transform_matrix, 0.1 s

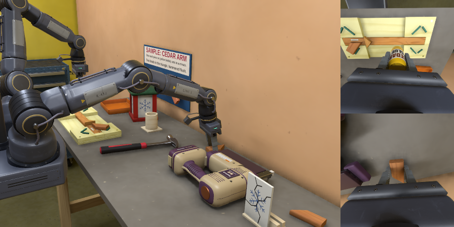R 727 -244 882, 20 -5 -98, 23 97 0, 37. L 369 382 1042, 0 0 -100, 10 100 0, 40. Base. Camera -51 -1170 1411, 50 81 -31, 85 -52 1
right matrix: -0.953 0.226 0.200 0.727 0.221 0.974 -0.046 -0.244 -0.206 0.000 -0.979 0.882; gripper: 0.037
left matrix: -0.995 0.098 -0.005 0.369 0.098 0.995 0.001 0.382 0.005 0.000 -1.000 1.042; gripper: 0.040
base: 0.000 0.000 0.000

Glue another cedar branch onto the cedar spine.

right matrix: -0.953 0.225 0.201 0.727 0.221 0.974 -0.046 -0.244 -0.206 0.001 -0.979 0.893; gripper: 0.031
left matrix: -0.995 0.098 -0.004 0.369 0.098 0.995 0.001 0.382 0.004 0.000 -1.000 1.042; gripper: 0.036
